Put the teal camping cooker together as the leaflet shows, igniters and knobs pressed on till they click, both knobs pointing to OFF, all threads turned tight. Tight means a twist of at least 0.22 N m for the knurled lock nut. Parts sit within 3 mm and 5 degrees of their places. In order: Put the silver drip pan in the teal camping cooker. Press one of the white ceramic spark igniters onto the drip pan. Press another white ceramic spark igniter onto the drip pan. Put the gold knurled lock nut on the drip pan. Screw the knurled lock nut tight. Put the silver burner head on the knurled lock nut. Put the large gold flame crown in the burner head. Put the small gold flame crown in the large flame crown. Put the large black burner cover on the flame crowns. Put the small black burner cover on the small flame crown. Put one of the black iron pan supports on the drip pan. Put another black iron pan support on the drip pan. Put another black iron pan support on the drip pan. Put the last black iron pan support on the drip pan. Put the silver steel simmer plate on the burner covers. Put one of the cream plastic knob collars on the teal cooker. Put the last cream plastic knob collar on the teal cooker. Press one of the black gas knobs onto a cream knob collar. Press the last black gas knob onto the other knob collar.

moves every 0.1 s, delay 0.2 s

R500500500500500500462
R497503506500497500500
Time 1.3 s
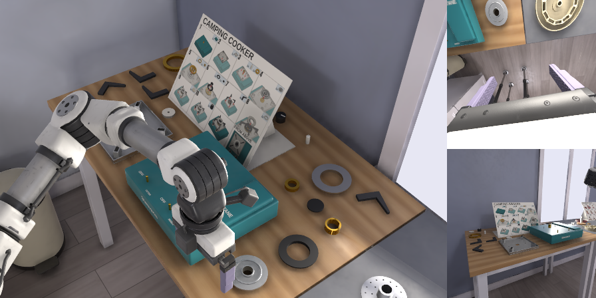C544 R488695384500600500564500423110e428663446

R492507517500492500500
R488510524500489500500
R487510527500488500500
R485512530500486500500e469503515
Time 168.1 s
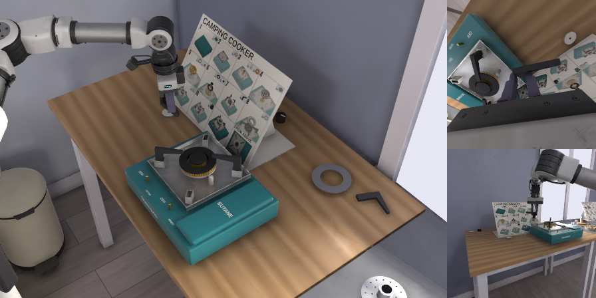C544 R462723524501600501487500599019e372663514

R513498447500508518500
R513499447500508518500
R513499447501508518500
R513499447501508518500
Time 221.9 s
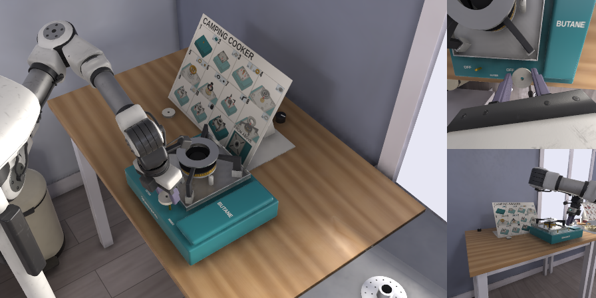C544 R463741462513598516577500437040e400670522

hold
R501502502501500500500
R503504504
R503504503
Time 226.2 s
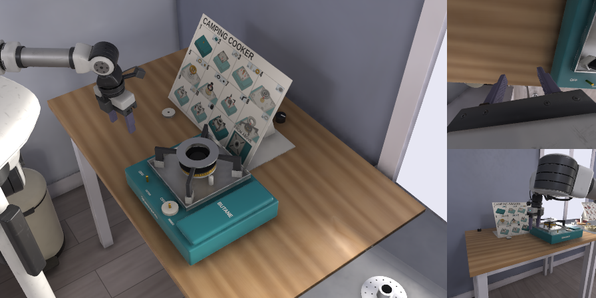C544 R426738529505600506577500437063e333680516

R530500548499500502500
R533501547499500502500
R534503546499500502500
R533510544499500501500
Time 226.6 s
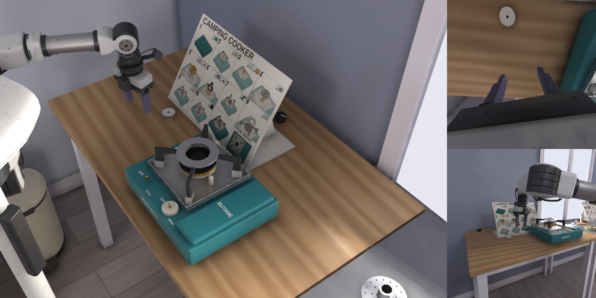C544 R436738550503600503577500436063e346681522

R530518540499500501500
R524526532
R518530522500500501500
R513533514
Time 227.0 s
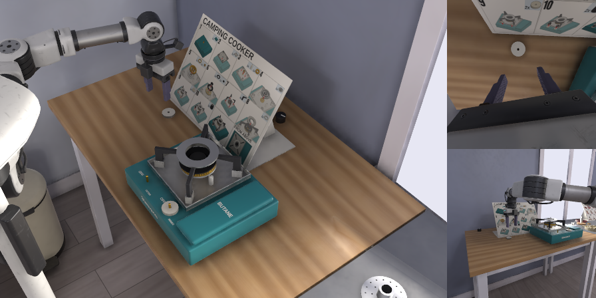C544 R448743568501600500577499436063e365684527

R509533508
R505531504
R503525502
R502514500
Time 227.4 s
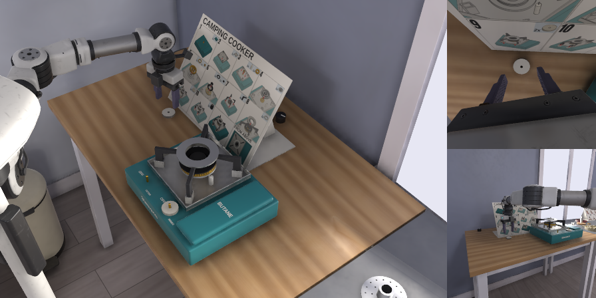C544 R452757574500600499577500436063e375692528

R501505500
hold
hold
R499506499
R499512498
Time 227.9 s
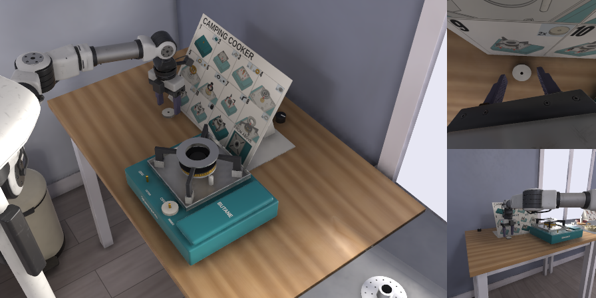C544 R453762574500600500577500436063e376695528

R499514499
R500511500
R500506500
hold
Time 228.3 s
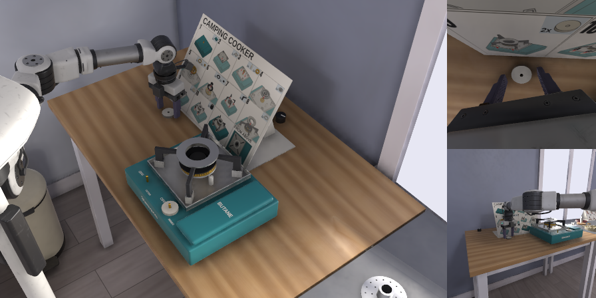C544 R452766574500600500577500437063e375697528

R500501499500500500460
R500501499500500501460
R500501500500500501460
R500501500500500500460
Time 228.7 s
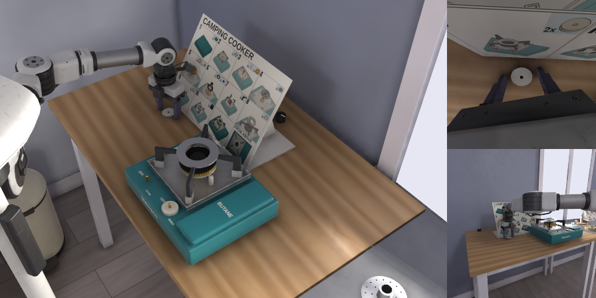C544 R452767574500600500577500437060e376697528

R498501501500500500460
R499501501500500500490
R500501500500500500490
R500501500500500500490
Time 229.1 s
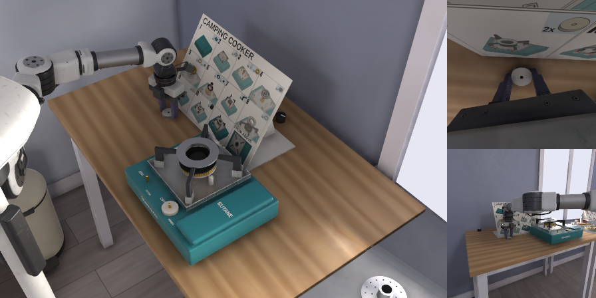C544 R452767574500600500577500437040e376697528

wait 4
R500490500
R499480499
R496472493
R491472485500501500500e481489499
R482478472500503500500e470489498
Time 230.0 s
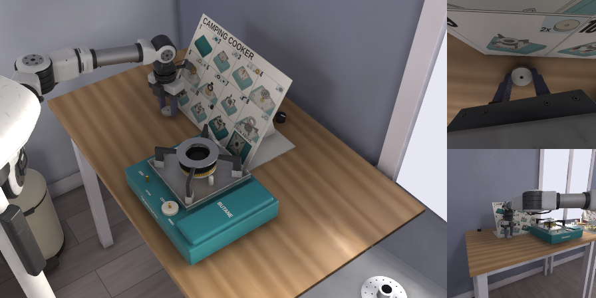C544 R452764574500600500577500436040e375695528

R476484462500504500500e462491496
R472488456499504500500
R473489454499504500500
R475491453499504500500
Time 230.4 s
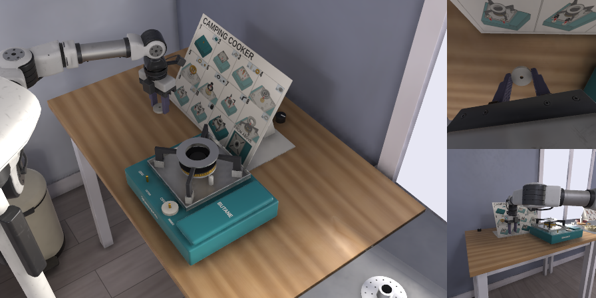C544 R446754563500600501575501434040e363691527

R479490452499504500500
R483490450499504500500
R488490448499505500500
R495490447499505500500
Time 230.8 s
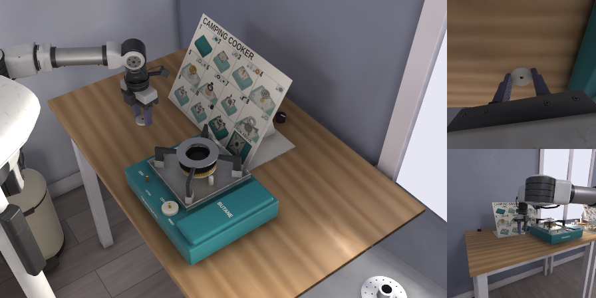C544 R436750543500600501571500430040e348687523

R501490447499505500500
R508490448499504500500
R513490448499504500500
R517491449500504500500
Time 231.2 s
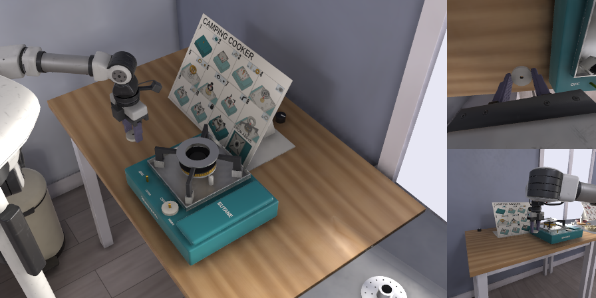C544 R433745519500600501566500424040e344683521

R520492450500504500500
R520494453499504500500
R518496457499504500500
R514501466499503500500
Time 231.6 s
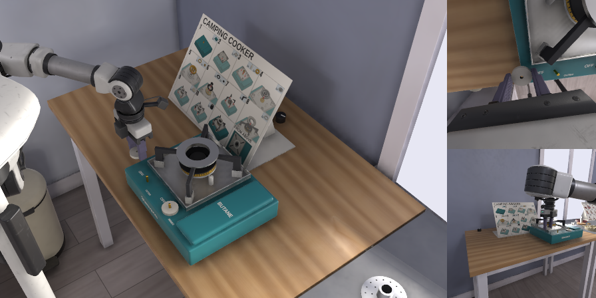C544 R441742498500600501561501421040e357680525

R510505477500502500500
R505505488
hold
R500501500
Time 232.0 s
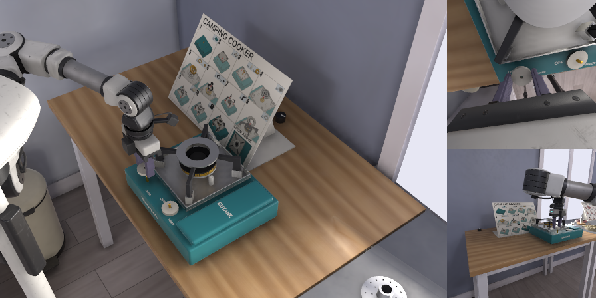C544 R446742487500600500558501419040e366679526

hold
hold
R501502500499500500500
R501504499
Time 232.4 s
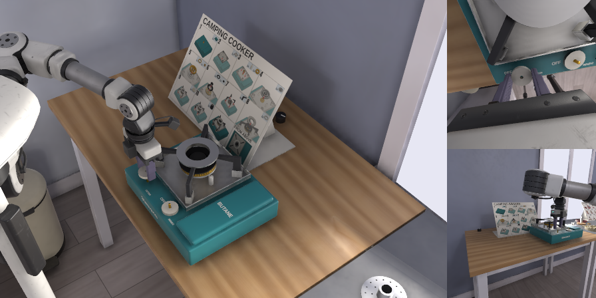C544 R447743486500600500558500419040e367679527

R501508499
R500510500
R500507500500500499500
hold
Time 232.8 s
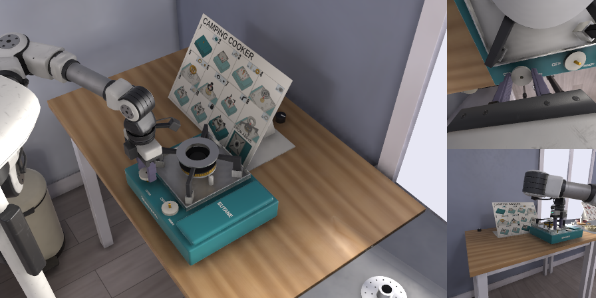C544 R447745485500600499558500419040e367681527

hold
R500500500
R500494500
R500493500
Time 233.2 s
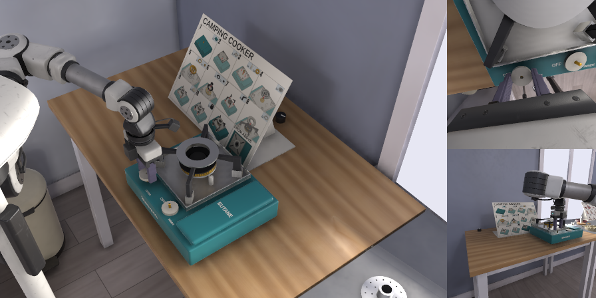C544 R447745485501600499558499419040e367681527

hold
hold
R500500501
hold
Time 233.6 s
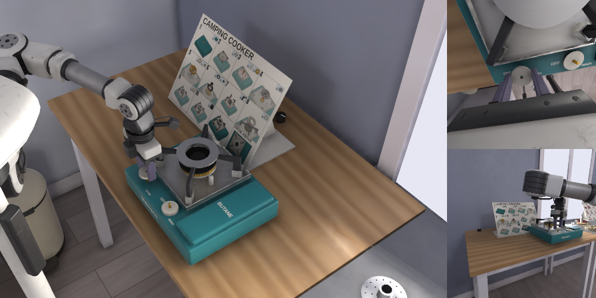C544 R447743485501600499558499419040e367680527

R499501500
R499504500
R499507500
R500509500
R500506500
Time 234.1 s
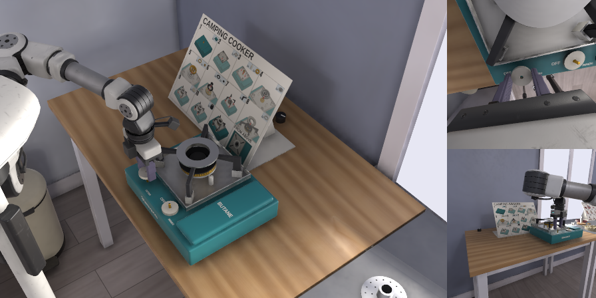C544 R447744485500600499558499419040e366680527

hold
hold
R500499500
R500493500
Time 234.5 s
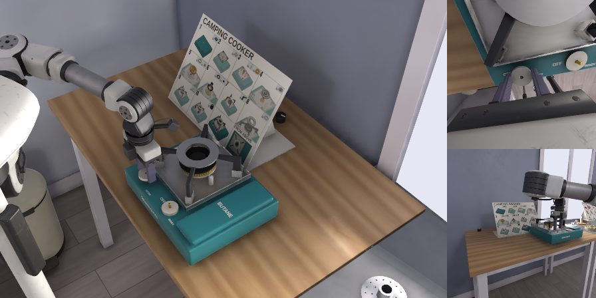C544 R447745485501600499558499419040e366681527

R501492500
hold
hold
hold
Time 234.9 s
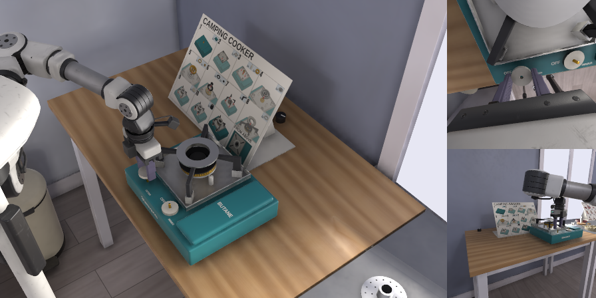C544 R447743485501600499558499419040e366680526

R499502499
R498504498501500500500
hold
R500503500
R500505500
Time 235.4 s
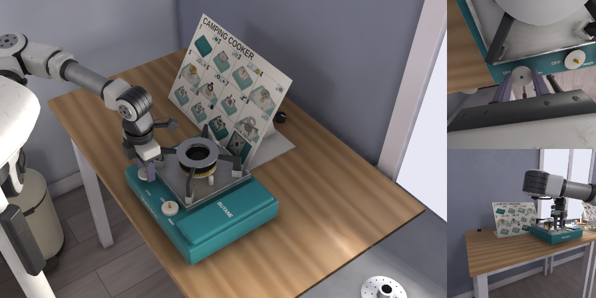C544 R446744485500600500558500419040e366680527

R500508500
R500506500
hold
hold
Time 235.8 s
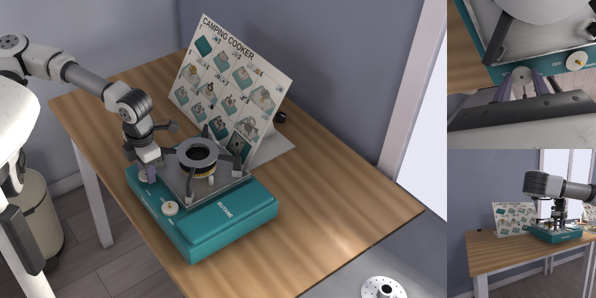C544 R446746485501600500558500419040e367680527

hold
R499504500
R499508500
R499510500
R499509500
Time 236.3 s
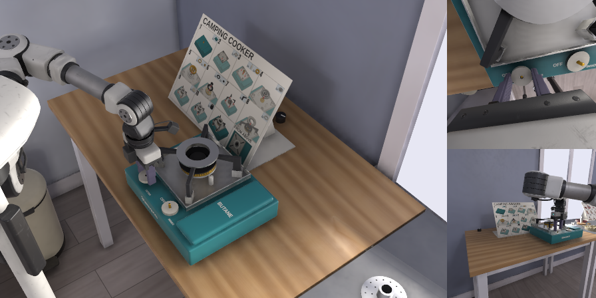C544 R446747485501600500558500419040e367682527

R499506500
R499503500500500500513
hold
hold
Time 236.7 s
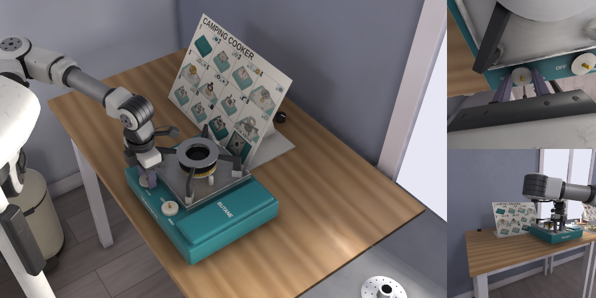C544 R446750485501600500558500419040e367683527

hold
hold
hold
hold
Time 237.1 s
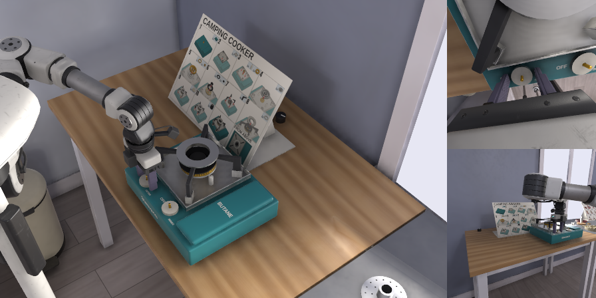C544 R446750485501600500558500419053e367683527

hold
R501492500
R501483500500498500500
R501473500501495498500
R500468501502491497500
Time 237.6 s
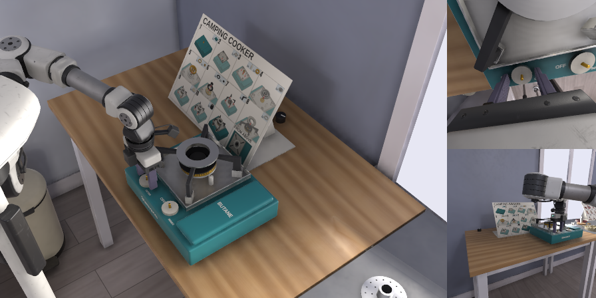C544 R446747485501600500559500419053e367681527

R500464501502489497500
R501465501502488497500
R501471501502490498500
R500479501502493499500
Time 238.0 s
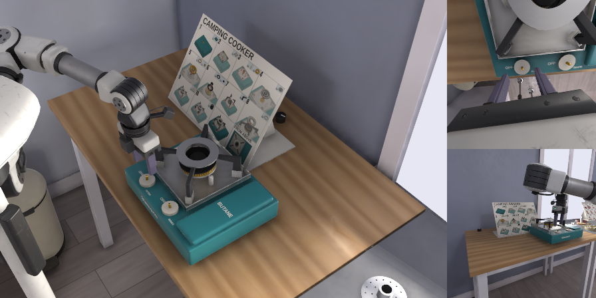C544 R447734485504600503568499427053e365675525

R500489500
hold
hold
hold
